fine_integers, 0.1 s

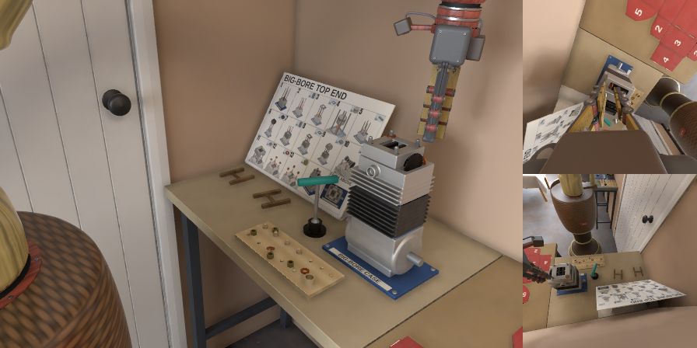R 696 -309 301, 1 5 -100, -98 -20 -2, 17. Base. Camera -58 -507 562, 71 54 -44, 61 -79 0
69590,-30902,30137,-24003,19644,359,1737,0,0,0

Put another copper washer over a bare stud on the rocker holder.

69294,-31446,30144,-20715,22935,553,1740,-1,0,-1
